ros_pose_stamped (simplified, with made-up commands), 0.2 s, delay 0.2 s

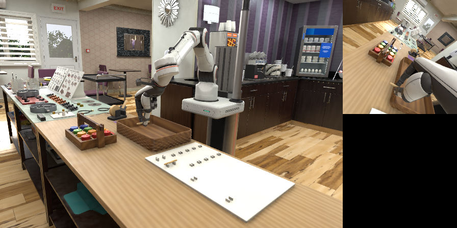R 685 126 943, -1 -4 -100, -17 -98 4, 0, tips 22 55 177, 24 78 178, 9 64 89, -14 60 80, -31 60 72. Base. Camera 1314 938 1248, -68 -69 -25, -72 70 3
pose: {position: {x: 0.6848, y: 0.1260, z: 0.9430}, orientation: {x: 0.996, y: -0.084, z: -0.001, w: 0.022}}
gripper: {position: 0.0000}
thumb: {thumb_x: 0.0216, thumb_y: 0.0549, thumb_z: 0.1765}
index: {index_x: 0.0236, index_y: 0.0780, index_z: 0.1781}
middle: {middle_x: 0.0093, middle_y: 0.0640, middle_z: 0.0890}
ring: {ring_x: -0.0141, ring_y: 0.0601, ring_z: 0.0799}
little: {little_x: -0.0313, little_y: 0.0598, little_z: 0.0724}
base: {forward: 0.0000, left: 0.0000, turn_left: 0.000}

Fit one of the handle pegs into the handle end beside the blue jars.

pose: {position: {x: 0.6955, y: 0.0070, z: 0.9481}, orientation: {x: 0.996, y: -0.085, z: -0.001, w: 0.027}}
gripper: {position: 0.0003}
thumb: {thumb_x: 0.0226, thumb_y: 0.0675, thumb_z: 0.1726}
index: {index_x: 0.0254, index_y: 0.0659, index_z: 0.1740}
middle: {middle_x: 0.0093, middle_y: 0.0640, middle_z: 0.0888}
ring: {ring_x: -0.0147, ring_y: 0.0597, ring_z: 0.0805}
little: {little_x: -0.0308, little_y: 0.0598, little_z: 0.0722}
base: {forward: 0.0000, left: -0.0001, turn_left: 0.000}
